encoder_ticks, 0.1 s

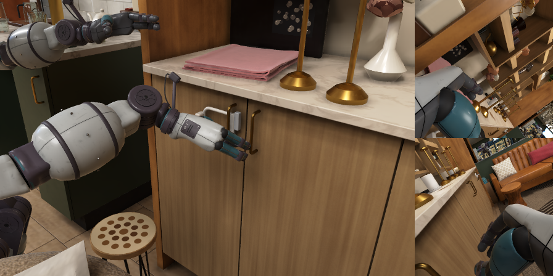R joints 35 18 -35 102 149 64 -51, 773 -99 813, 75 37 -55, 45 -89 2, 19, tips 21 37 153, 30 77 155, 6 76 154. L joints -6 32 4 141 42 -13 76, 502 170 1067, 46 -89 3, -88 -46 -10, 119, tips 21 13 152, 30 -130 154, 6 -130 154. Torso joints 491. Camera 630 -899 1213, 7 90 -42, 100 -8 0
2442,2253,1650,3211,3739,2776,1464,19,21,37,153,30,77,155,6,76,154,1976,2407,2090,3651,2528,1896,2909,119,21,13,152,30,-130,154,6,-130,154,491

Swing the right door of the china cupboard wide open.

2466,2231,1635,3185,3743,2766,1453,28,21,33,153,30,82,154,6,82,154,1976,2408,2090,3651,2528,1896,2909,119,21,13,152,30,-130,154,6,-130,154,491
